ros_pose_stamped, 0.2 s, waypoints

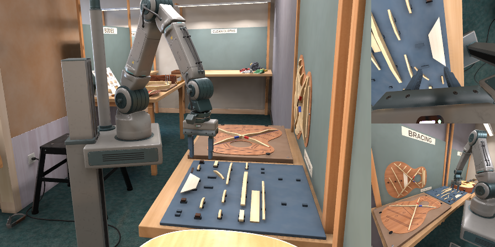R 296 -308 101, 0 2 -100, -91 41 1, 55. Base. Camera 134 -1399 482, 10 97 -24, 99 -11 -3
pose: {position: {x: 0.2964, y: -0.3081, z: 0.1015}, orientation: {x: -0.543, y: 0.840, z: 0.007, w: 0.005}}
gripper: {position: 0.0545}
base: {forward: 0.0000, left: 0.0000, turn_left: 0.000}

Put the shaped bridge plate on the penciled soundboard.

pose: {position: {x: 0.2704, y: -0.3479, z: 0.0994}, orientation: {x: -0.569, y: 0.823, z: 0.007, w: 0.004}}
